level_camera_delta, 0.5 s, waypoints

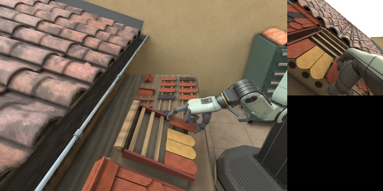R 147 511 495, -36 93 6, -92 -36 14, 72, tips 19 7 149, 27 50 76, 6 146 146, -13 45 71. Base. Camera 1468, -6 55 83, 99 10 0

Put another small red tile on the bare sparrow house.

R496506500500500499485t500507500i500500500m500494502r500500500
